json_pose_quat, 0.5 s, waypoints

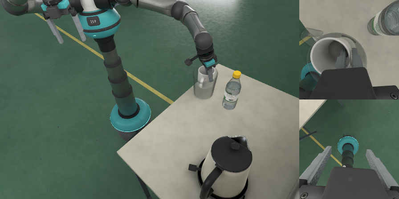R 400 18 440, 0 0 -100, 0 -100 0, 80. L 342 569 125, -7 21 -97, 95 30 0, 12. Camera 1058 381 800, -66 -11 -74, -3 99 -13
{"right": {"position": [0.400, 0.018, 0.440], "rotation": [0.000, 1.000, -0.001, 0.000], "gripper": 0.080}, "left": {"position": [0.342, 0.569, 0.125], "rotation": [0.091, -0.586, -0.802, -0.066], "gripper": 0.012}}

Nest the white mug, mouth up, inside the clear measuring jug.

{"right": {"position": [0.400, 0.019, 0.440]}, "left": {"position": [0.342, 0.569, 0.143], "rotation": [0.089, -0.587, -0.802, -0.066], "gripper": 0.015}}
